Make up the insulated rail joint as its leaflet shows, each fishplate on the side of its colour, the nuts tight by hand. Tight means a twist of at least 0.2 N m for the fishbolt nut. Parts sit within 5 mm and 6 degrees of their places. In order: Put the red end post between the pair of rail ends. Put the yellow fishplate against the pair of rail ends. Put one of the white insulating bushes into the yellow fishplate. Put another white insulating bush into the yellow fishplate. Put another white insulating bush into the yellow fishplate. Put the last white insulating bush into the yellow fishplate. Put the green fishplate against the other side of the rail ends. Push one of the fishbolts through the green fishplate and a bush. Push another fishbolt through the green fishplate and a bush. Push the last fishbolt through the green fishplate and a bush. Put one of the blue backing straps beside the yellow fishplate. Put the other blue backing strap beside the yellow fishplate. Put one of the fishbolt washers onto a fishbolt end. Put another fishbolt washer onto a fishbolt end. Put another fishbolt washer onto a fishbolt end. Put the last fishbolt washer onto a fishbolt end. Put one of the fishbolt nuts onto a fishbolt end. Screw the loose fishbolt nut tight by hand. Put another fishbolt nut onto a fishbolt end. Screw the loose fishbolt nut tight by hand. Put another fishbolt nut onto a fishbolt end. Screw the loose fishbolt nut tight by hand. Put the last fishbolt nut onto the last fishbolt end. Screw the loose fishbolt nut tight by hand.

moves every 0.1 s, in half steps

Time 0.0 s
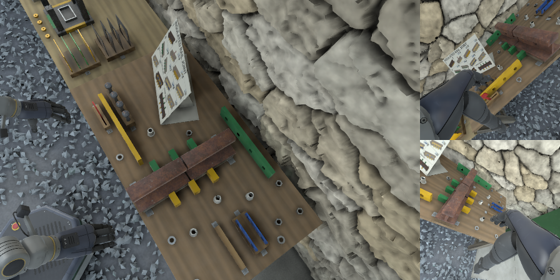C566 R430722270500600500592500539096t515488623i521606624m504606625r487607622l472604602e385717199 L374740368500600500408500461096t515512623i521394624m504394625r487393622l472396602e293731391

R498498498 L498498498
hold
Li501500500r500511501l500502501
L498500500i502500500m501500500r500542494l502524507
Li502500500m502500500r502563467l506554496
Lr503550448l507561468
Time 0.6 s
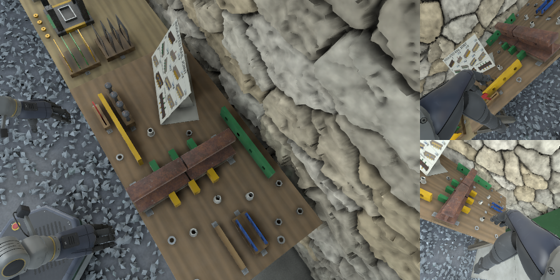C566 R430722270500600500592500539096t515488623i521606624m504606625r487607622l472604602e385717199 L374740368500600500408500461096t515512623i523395624m505394625r488438613l474424609e293731391

Ll505538455
Ll501511465
Ll500500486
Lt500499500i501502501m500501500r500499495l500499494
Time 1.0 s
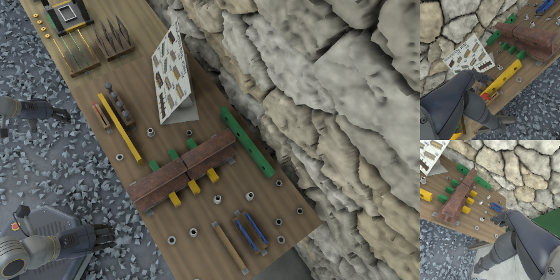C566 R430722270500600500592500539096t515488623i521606624m504606625r487607622l472604602e385717199 L374740368500600500408500461096t515512623i523394624m506394625r490460571l478462563e293732391

L498504504t500491501i500512501m500509500
L503510514500498500500t500489501i500514501m500512500
L507520527500496500500t500486501i500511500m500512500r500500499
L510530537500496500500t500488500i500510499m500512500
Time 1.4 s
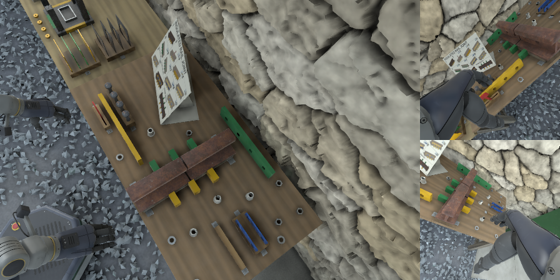C566 R430722270500600500592500539096t515488623i521606624m504606625r487607622l472604602e385717199 L375743371500600500409500460079t515501624i523409626m506405625r490459566l479461560e292733391

L512534541500496500500t500487500i500511500m500512500
L512534543500496498500t500487500i500512500m500512500
L512534543502496498500t500488500i500512500m500512500
L514536541502494500500t500490500i500512500m500512500
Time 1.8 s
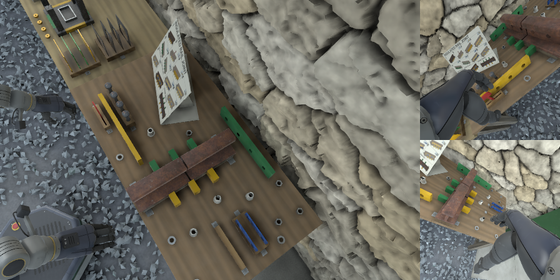C566 R430722270500600500592500539096t515488623i521606624m504606625r487607622l472604602e385717199 L378749380500600500410500457052t515487624i523421625m506419625r490460566l479461560e288737389

L514534543500494500500t500491500i500512500m500512500
L514534543500496498500t500491500i500505500m500507500e494504499
L512534543500496498500t500496500i500504500m500505500
L512534543502494500500t500497500m500504500
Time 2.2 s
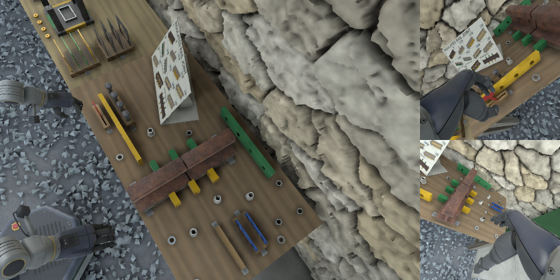C566 R430722270500600500592500539096t515488623i521606624m504606625r487607622l472604602e385717199 L382758389500600500411500454028t515475625i523433625m506431625r490460566l479461560e287738388

L512534541502494500500t500496499i500503499m500502499
L514534541500496498500t501484496i499509498m500508497r500500498l501499498
L514534541500496498500t500495499i500503499m500503499r500500499l500500499
L512534543500494500500t501489497i499505499m500506499r500500498l500499498
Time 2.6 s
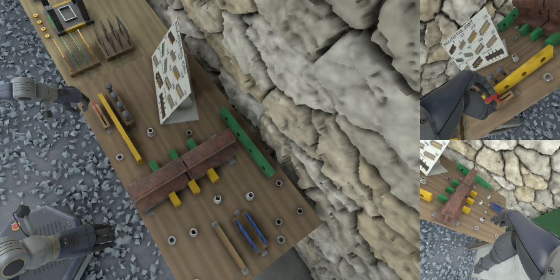C566 R430722270500600500592500539096t515488623i521606624m504606625r487607622l472604602e385717199 L386767400500600500413500450011t516465622i523440624m506438623r490459565l479461559e288740387

L512534543500494500500t499507502i501495501m501496502r500500501l500500501
L514534541502496498500
L514534541502496498500
L512534543502494500500
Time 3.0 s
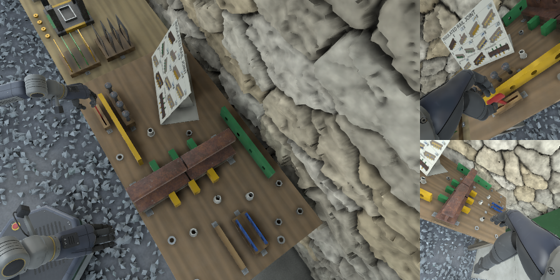C566 R430722270500600500592500539096t515488623i521606624m504606625r487607622l472604602e385717199 L389775410500600500415500447020t515470624i524435625m507435625r490460566l479461559e290740386

L510528537
L509520527500496498500e512492503
L504512516
hold
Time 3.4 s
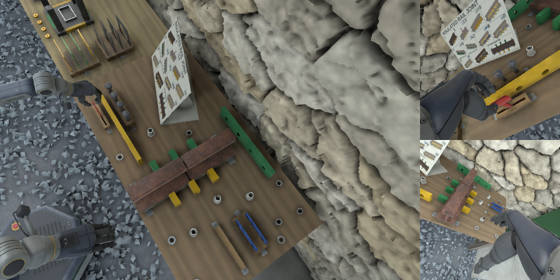C566 R430722270500600500592500539096t515488623i521606624m504606625r487607622l472604602e385717199 L391780417500600500417500444022t515471624i524435625m507435625r490459566l479461560e292739387

hold
hold
hold
R498500500
L498498496
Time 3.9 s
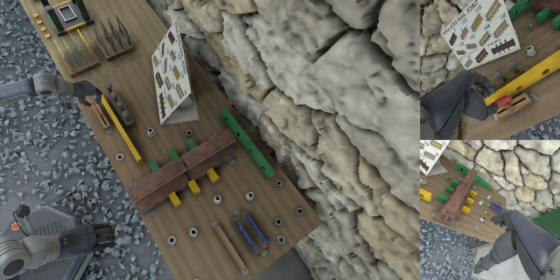C566 R430723270500600500592500539096t515488623i521606624m504606625r487607622l472604602e385717199 L391780416501600500417500445022t515471624i524435625m507435625r490459566l479461560e292739387

hold
hold
L498500500
L498514500
L496530500
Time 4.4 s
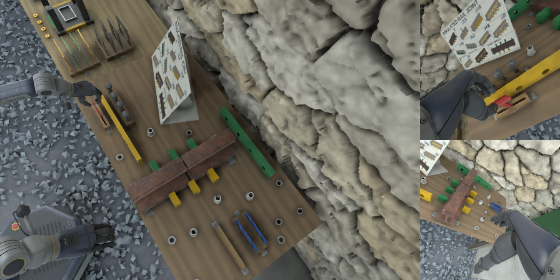C566 R429723270500600500592500539096t515488623i521606624m504606625r487607622l472604602e385717199 L391781416501600500417500444022t515471624i524435625m507435625r490459566l479461560e292740386

L496532500
L498524500
L498512498
L498502498
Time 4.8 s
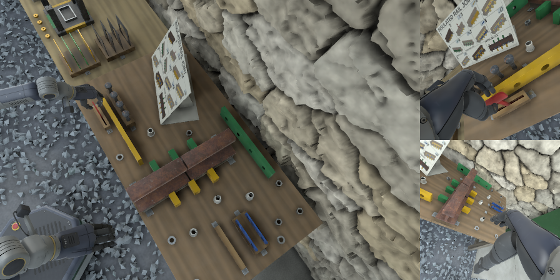C566 R430723270500600500592500539096t515488623i521606624m504606625r487607622l472604602e385717199 L391787417500600500417500445022t515471624i524435625m507435625r490459566l479461560e292742385

hold
hold
Lt500495500i500504500m500505500
hold
Lt500495500i500504500m500506500
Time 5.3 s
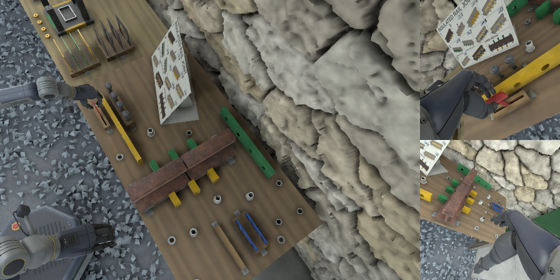C566 R430723270500600500592500539096t515488623i521606624m504606625r487607622l472604602e385717199 L391787417501600500417500445014t515467624i524438625m507439625r490459566l479461560e292742385

Lt500496500i500504500m500506500
Lt500496500i500504500m500506500
Lt500496500i500504500m500506500
Lt500496500i500504500m500506500
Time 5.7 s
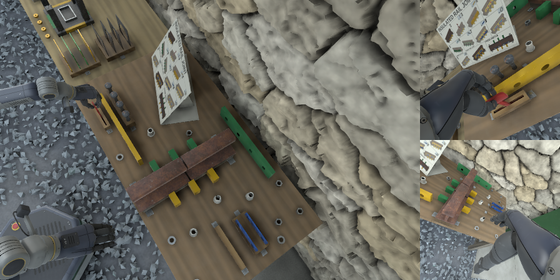C566 R430723270500600500592500539096t515488623i521606624m504606625r487607622l472604602e385717199 L391787417501600500417500445005t515464625i524443625m507445626r490459566l479461560e292742385

Lt500501500i500504500m499501499
Li500505500
Li500505500
Lt501490497i499502499m500506498r500500499l500500499
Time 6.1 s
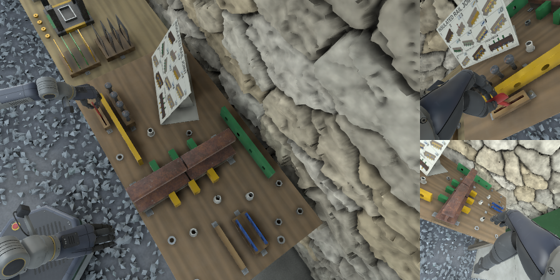C566 R430723270500600500592500539096t515488623i521606624m504606625r487607622l472604602e385717199 L391787417501600500417500445005t515466625i524447626m506446625r490459566l479461560e292742385

Lt502481494i498504497m500509497r500500497l500500497
Lt503475491i497508496m499511495l501500497
Lt502477491i498509496r500500497
Lt502479492m499512494r500500497l501499498
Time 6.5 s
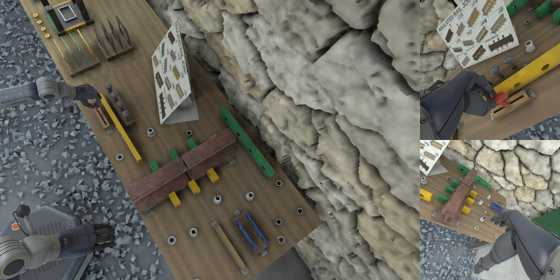C566 R430723270500600500592500539096t515488623i521606624m504606625r487607622l472604602e385717199 L391787417501600500417500445001t515462624i524446625m506447625r490460563l479461556e292742385

Ll500500498
Lr500500497l500500498
Lr500500497l500500498
hold
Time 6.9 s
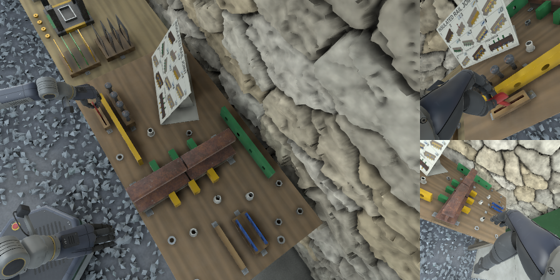C566 R429723270500600500592500539096t515488623i521606624m504606625r487607622l472604602e385717199 L391787417501600500417500445001t515462624i524447625m508447625r491460559l479460554e292742385

L500492498r500499497l500499498
L500482498
L498466498
L498452498r499499499l500499499
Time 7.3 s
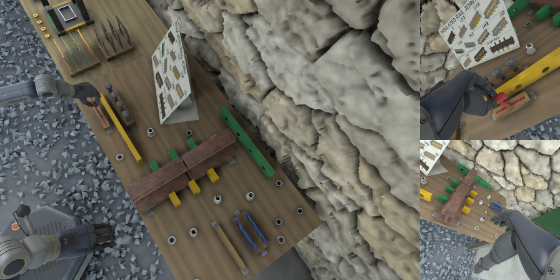C566 R430723270500600500592500539096t515488623i521606624m504606625r487607622l472604602e385717199 L391782417501600500417500445001t515462624i524447625m508447625r491459557l479459552e292741385

L498440498e508472517
L498428498
L498422498
L498416498
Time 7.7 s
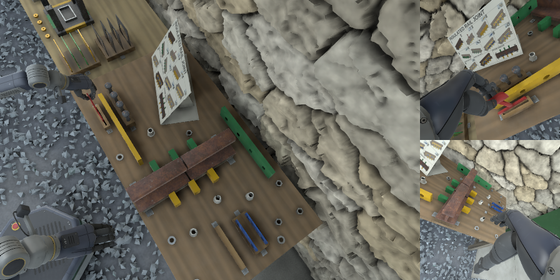C566 R429723270500600500592500539096t515488623i521606624m504606625r487607622l472604602e385717199 L391766417501600500417501444001t515462624i524446625m508447625r490458556l478459551e293735389

L498422498i498508497m498513493r500499499
L498438498
L500460498e509474511
hold
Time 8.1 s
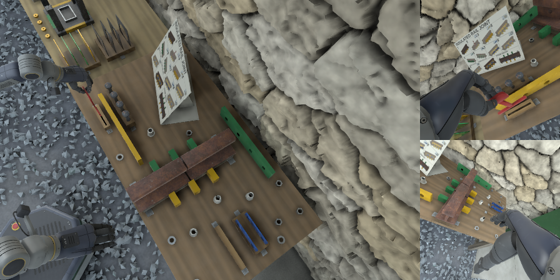C566 R430723270500600500592500539096t515488623i521606624m504606625r487607622l472604602e385717199 L391755416501600500417501445001t516462624i524446625m509447625r490457556l478459551e295729392

R498498498
hold
hold
B502499501
B507497503
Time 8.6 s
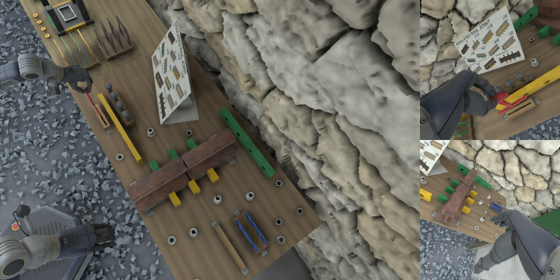C566 R430722270500600500592500539096t515488623i521606624m504606625r487607622l472604602e385717199 L391755417501600500417500444001t516462624i524446625m509447625r490457556l478459551e295729392

Lm496514493 B515493505
B523489508
B531486511
Lm500511493 B537484514
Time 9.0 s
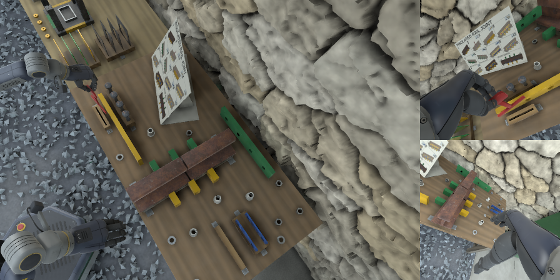C566 R440722274500600500591500541096t515488623i521606624m504606625r487607622l472604602e397717202 L398755419501600500418500442000t516463624i524446625m505449625r490457556l478459551e303728392

B542481515
B546479517
Li498508497m496513493 B550478518
B552478519
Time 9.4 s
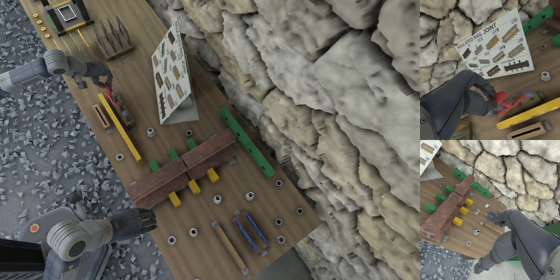C566 R459722281500600500589500546096t515488623i521606624m504606625r487607622l472604602e423717208 L410755424501600500421500439001t516463625i524446625m509448625r490457556l478459551e318729393

B552477519
B551477519
B550478518
B547480517
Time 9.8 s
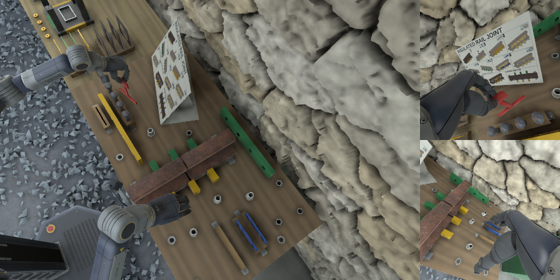C566 R483723291500600500586500551096t515488623i521606624m504606625r487607622l472604602e451717216 L427755431500600500425500434001t517463625i524446625m509448625r490457556l478459551e336729395

B542482515
B537483513
B531486511
B524489509
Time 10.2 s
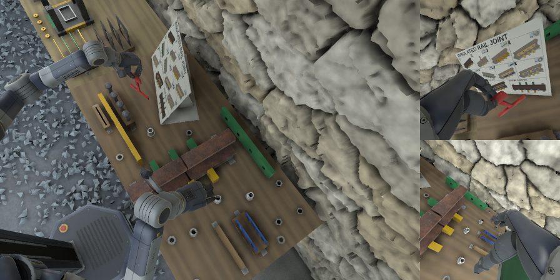C566 R504723301500600500584500555096t515488623i521606624m504606625r487607622l472604602e471717223 L440755438500600500428500431001t517463625i524446625m509448625r490457556l478459551e348729397

B517493506
B509496504
Li498507497m496513492
hold
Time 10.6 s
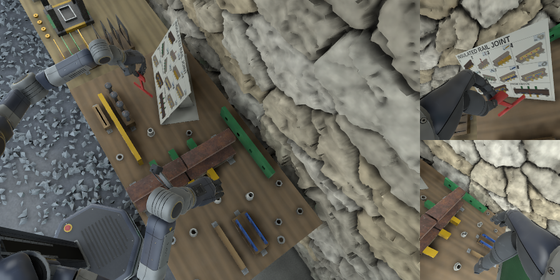C566 R508723304500600500583500556096t515488623i521606624m504606625r487607622l472604602e477717225 L443755440500600500429500430001t517463625i524446625m509448625r490457556l478459551e352729398

hold
hold
hold
L510496479502502498500
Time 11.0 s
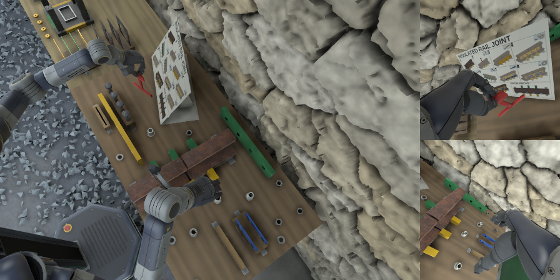C566 R508722304500600500583500556096t515488623i521606624m504606625r487607622l472604602e477717226 L442755440501600500429500430001t517463625i524446625m509449625r490457556l478459551e352729398

L518490454504502496500
L527484427506504495500
L535480408505504493500e518508494
R498498496 L540480402505504493500e524506496
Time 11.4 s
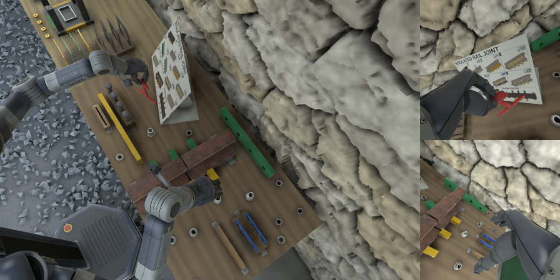C566 R508722304500600500583500556096t515488623i521606624m504606625r487607622l472604602e477717225 L449752426505600503427506432001t517463625i524446625m509449625r490457556l478459551e354731397

L542482401505506493500e531506493
L542482401505506493500e535506492
L540480402505506491500t499479492m496514492e539502492
L540480402507506491500e545500491
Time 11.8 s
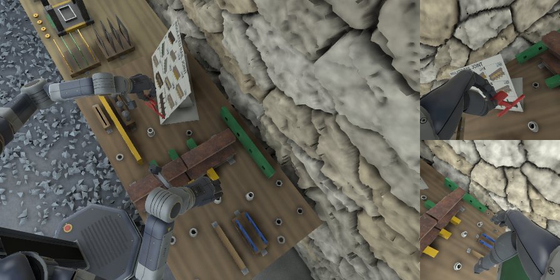C566 R508723304500600500583500556096t515488623i521606624m504606625r487607622l472604602e477717225 L457749407510599507425512435001t517463625i524446625m509449625r490457556l478459551e361732395

L540480402507506493500e553496489
L541480404505506493500e557494486
L541482404505506491500e559492484
L541484404505504491500e562492480
